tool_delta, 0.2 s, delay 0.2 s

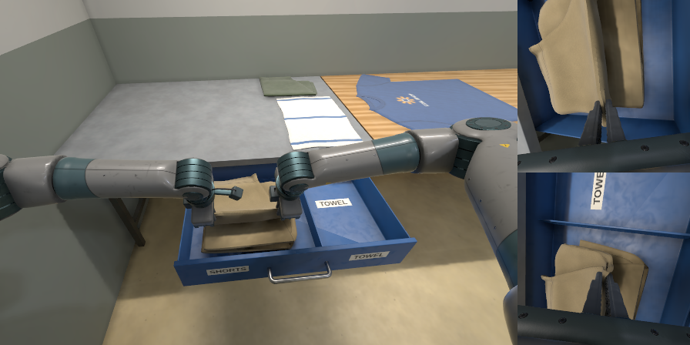R 67 565 466, -4 93 37, 10 38 -92, 8. L -142 565 444, -4 93 37, 10 37 -92, 9. Base. Head -7 41. Camera 1304, 0 66 75, 100 0 0

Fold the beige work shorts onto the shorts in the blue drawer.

R500540511500500500499 L500540512500500500498 B500500500
